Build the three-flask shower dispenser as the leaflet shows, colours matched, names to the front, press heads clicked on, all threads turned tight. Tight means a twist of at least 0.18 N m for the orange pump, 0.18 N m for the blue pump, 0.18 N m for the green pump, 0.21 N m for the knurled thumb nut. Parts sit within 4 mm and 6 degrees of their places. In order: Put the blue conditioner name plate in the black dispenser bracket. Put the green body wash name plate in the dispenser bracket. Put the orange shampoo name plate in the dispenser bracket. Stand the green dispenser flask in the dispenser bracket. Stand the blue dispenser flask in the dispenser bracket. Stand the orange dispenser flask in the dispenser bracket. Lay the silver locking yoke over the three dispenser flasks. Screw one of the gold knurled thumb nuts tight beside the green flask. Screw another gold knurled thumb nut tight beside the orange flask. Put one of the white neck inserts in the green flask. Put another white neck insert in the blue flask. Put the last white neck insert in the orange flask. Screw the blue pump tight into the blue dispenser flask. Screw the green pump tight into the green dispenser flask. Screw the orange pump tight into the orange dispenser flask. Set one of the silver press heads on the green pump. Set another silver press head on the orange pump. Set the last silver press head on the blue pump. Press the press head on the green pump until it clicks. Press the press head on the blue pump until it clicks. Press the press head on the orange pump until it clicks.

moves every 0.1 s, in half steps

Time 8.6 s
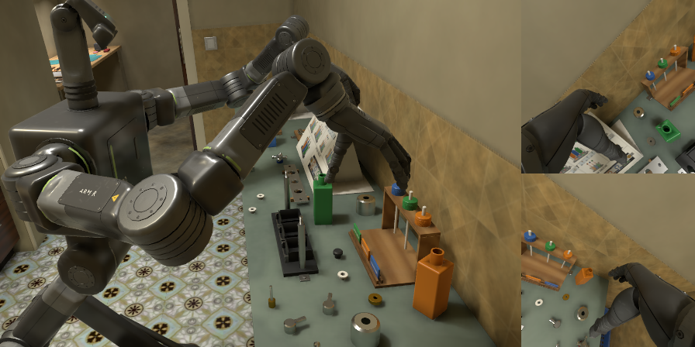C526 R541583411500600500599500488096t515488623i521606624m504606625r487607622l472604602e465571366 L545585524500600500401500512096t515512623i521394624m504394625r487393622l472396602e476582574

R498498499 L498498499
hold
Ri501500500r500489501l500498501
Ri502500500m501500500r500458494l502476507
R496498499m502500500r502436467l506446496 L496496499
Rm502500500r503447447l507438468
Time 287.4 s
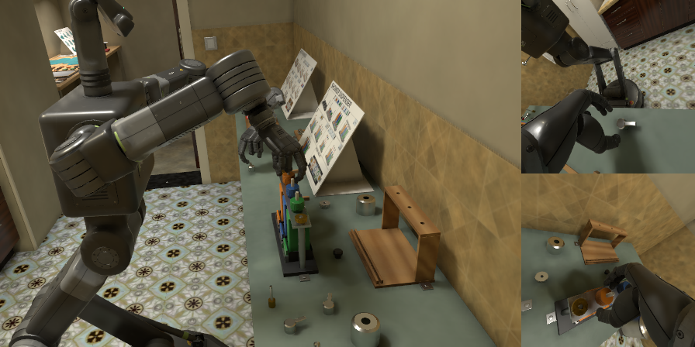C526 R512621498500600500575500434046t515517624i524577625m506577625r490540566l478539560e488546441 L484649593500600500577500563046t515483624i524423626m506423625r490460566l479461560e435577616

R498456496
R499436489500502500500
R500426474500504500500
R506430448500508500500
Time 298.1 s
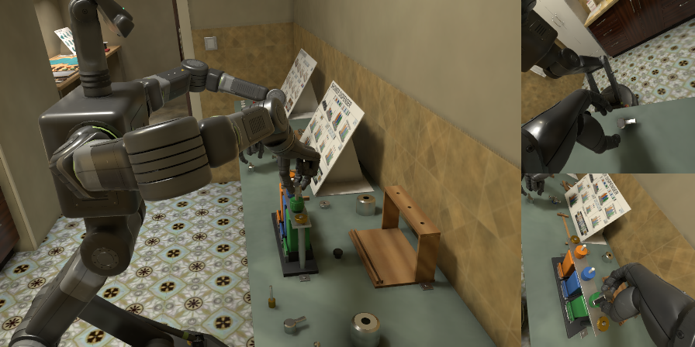C526 R514613463500600500569500573015t514532623i524561625m505562625r490543556l478542551e468553373 L484649593500600500587500549046t515483624i524423626m506423625r490460566l479461560e437577615

hold
R497500497
R497504497
R496508499
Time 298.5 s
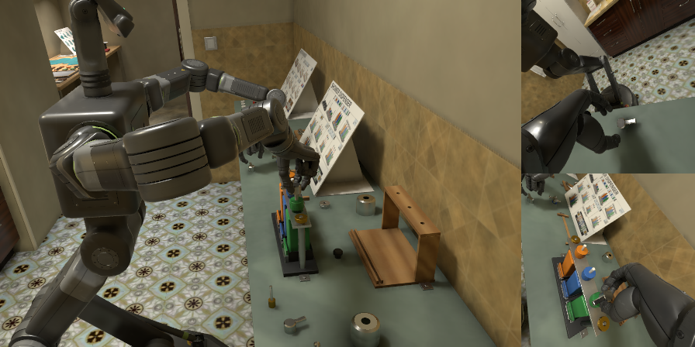C526 R514613463500600500569500573015t514532623i524561625m505562625r490543556l478542551e468553373 L484649593500600500587500549046t515483624i524423626m506423625r490460566l479461560e437577615

R497512497
R497514497
hold
R497512497
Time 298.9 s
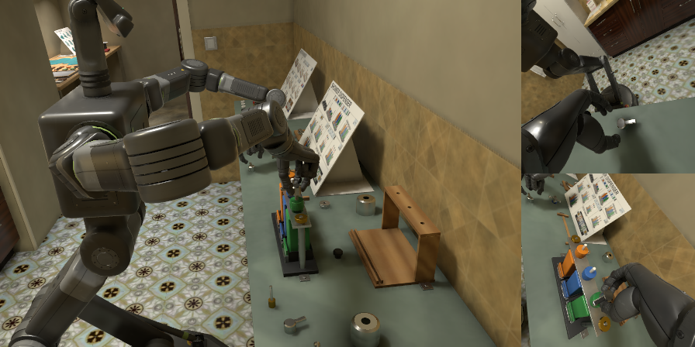C526 R514614463501600501569499572015t514532623i524561624m505562625r490543556l478542551e468553373 L484649593500600500587500549046t515483624i524423626m506423625r490460566l479461560e437577615

hold
hold
hold
Rt504524491
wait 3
R497504497t503520493i498490496m500489495
R497500497500500500500t501508498i499496499m500496499
R500500497t500499500i500501500m500501500
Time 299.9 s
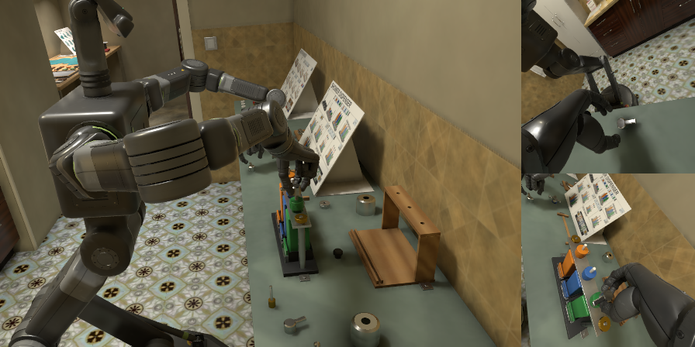C526 R514614463501600500569499572015t514531624i524561624m505562625r490543556l478542551e468553372 L484649593500600500587500549046t515483624i524423626m506423625r490460566l479461560e437577615

Rt500499500i500501500m500501500
Rt500499500i500502500m500502500
Rt500498500i500502500m500502500
Rt500495500i500505500m500505500r500500501l500500501
